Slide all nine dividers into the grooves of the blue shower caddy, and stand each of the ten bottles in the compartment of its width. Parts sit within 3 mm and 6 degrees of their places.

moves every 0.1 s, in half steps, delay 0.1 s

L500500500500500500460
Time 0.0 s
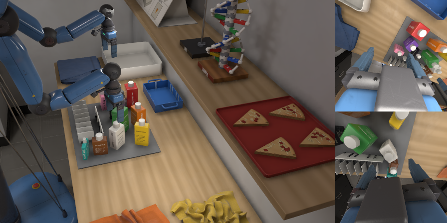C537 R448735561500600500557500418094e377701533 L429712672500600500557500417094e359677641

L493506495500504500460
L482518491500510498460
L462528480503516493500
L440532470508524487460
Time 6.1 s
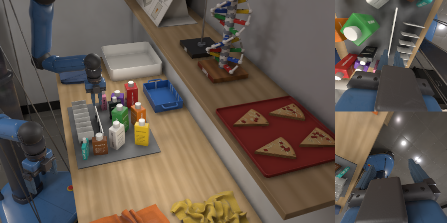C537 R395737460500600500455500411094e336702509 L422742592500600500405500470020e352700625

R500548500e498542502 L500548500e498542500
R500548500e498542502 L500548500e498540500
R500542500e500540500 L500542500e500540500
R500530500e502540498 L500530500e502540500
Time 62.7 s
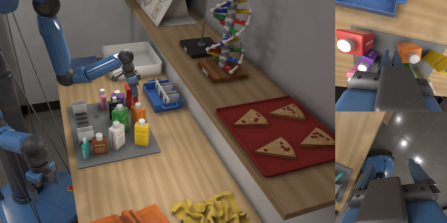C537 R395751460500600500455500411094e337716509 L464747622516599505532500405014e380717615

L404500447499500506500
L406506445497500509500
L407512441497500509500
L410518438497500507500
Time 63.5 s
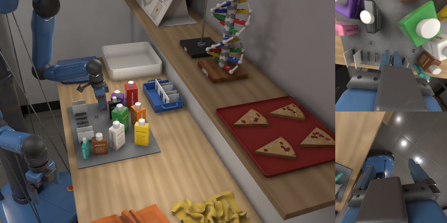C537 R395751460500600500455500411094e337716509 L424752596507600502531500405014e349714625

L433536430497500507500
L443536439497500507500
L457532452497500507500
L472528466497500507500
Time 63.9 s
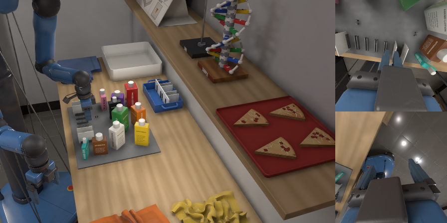C537 R395750460500600500455500411094e337716509 L410759582503600502531501405014e352712636

L485522482
L495514495
L500508498498500500500
L500502500
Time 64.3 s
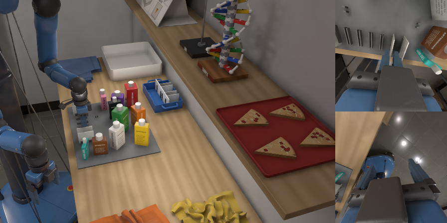C537 R395751460500600500455500411094e337716509 L406764577500600501531501405014e354713637

hold
hold
hold
L500514500
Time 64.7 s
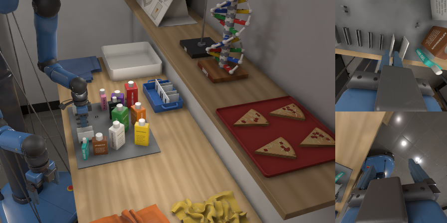C537 R395751460500600500455500411094e337716509 L406764577500600500531500405014e354713638

L502528500
L502532500
L500530500500500500486
L500518500
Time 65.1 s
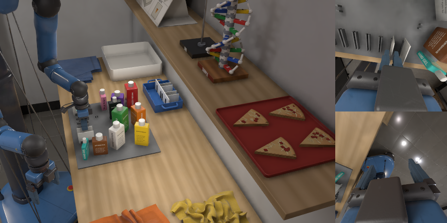C537 R395751460500600500455500411094e337716509 L406770577500600500531500405014e354713638

L500506500
hold
hold
hold
L498486500
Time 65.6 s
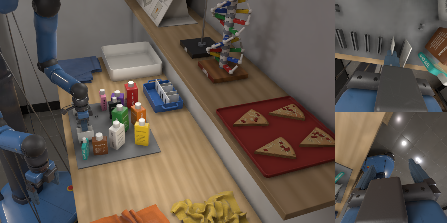C537 R395751460500600500455500411094e337716509 L406772577500600500531500405002e354713637

L500470502
L505468505
L513474514
L534478535
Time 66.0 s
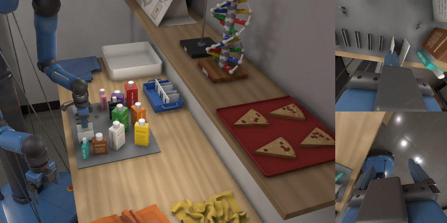C537 R395751460500600500455500411094e337716509 L407766578500600500531500405002e353713637

L554482556
L568484568
L577484572
L581486573
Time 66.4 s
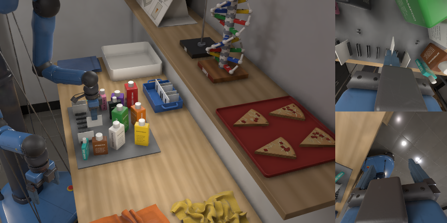C537 R395750460500600500455500411094e337716509 L419762590500600499531499405002e349713629

L583488573
L587488571
L590488566
L593490559
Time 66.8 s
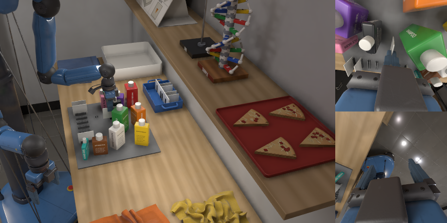C537 R395751460500600500455500411094e337716509 L438759606500600499532500405002e358716617

L597490557
L595488559500498500500
L590488564
L581488572
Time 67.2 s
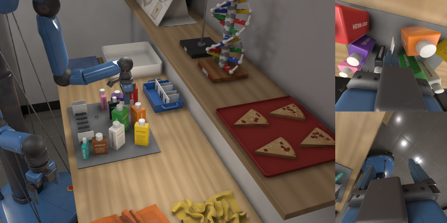C537 R395751460500600500455500411094e337716509 L458757619499600499532499405002e378718615

L574488579502500498500
L567488586
L562488591
L558488592
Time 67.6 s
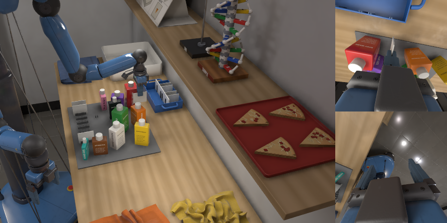C537 R395751460500600500455500411094e337716509 L474755637500600499532499405002e396715620

L556490592
L554492590
L549494585
L538496571
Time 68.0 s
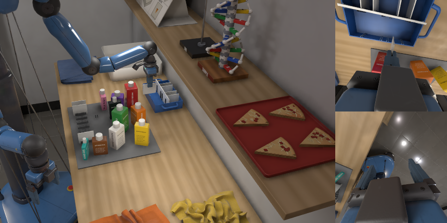C537 R395751460500600500455500411094e337716509 L486753657500600499532499405002e411708629

L529496554502498500500
L520496533
L511498518
L503500508
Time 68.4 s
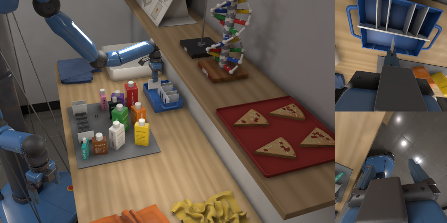C537 R395750460500600500455500411094e337716509 L492753668500600500533500406002e419703635

hold
hold
hold
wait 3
L500508500
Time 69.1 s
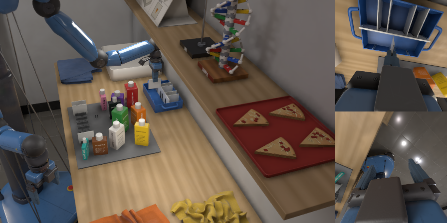C537 R395751460500600500455500411094e337716509 L492753668500600500533500406002e420702636

L500516500
L502520500
L502522500
L502520502
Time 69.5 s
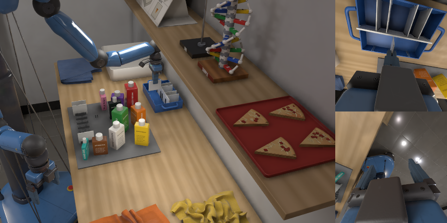C537 R395751460500600500455500411094e337716509 L493756668500600500533500406002e420702636

L502518500
L500518500
L500518500
L498524500
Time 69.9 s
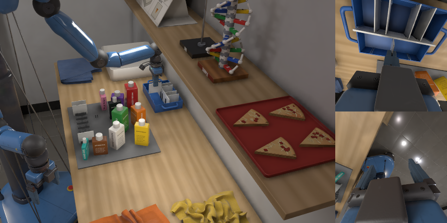C537 R395751460500600500455500411094e337716509 L493761668500600500533500406002e420702636

L498532498
L498538500
L500538500
L500530500
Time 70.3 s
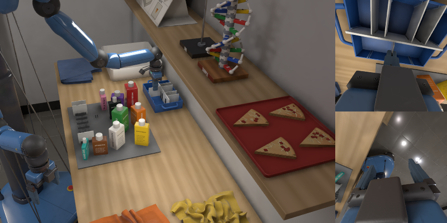C537 R395751460500600500455500411094e337716509 L493768668500600500533500406002e420702636

L500520500500500500512
hold
hold
hold
